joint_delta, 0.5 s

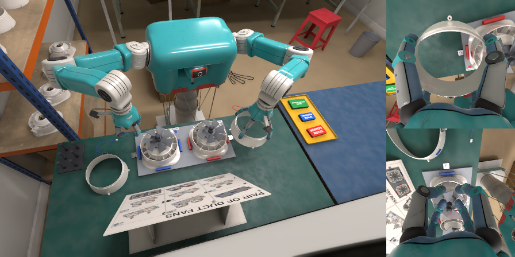R joints 99 81 -62 101 -70 107 100, 449 -340 176, 0 0 -100, -60 80 0, 29, tips 0 -21 123, 21 0 123, 0 21 123, -21 0 123. L joints 110 41 -70 73 -75 103 -2, 529 109 165, 0 -1 -100, 48 -87 1, 126, tips 0 75 121, 75 0 121, 0 -74 122, -74 0 121. Torso joints 266. Base. Camera 846 -262 764, -50 20 -84, 28 96 6

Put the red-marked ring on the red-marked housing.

R499500500500500499500501t500501500i500500500m500500500r500500500 L590370483406550505349495t500476506i461501507m500536506r538501506 B500500500
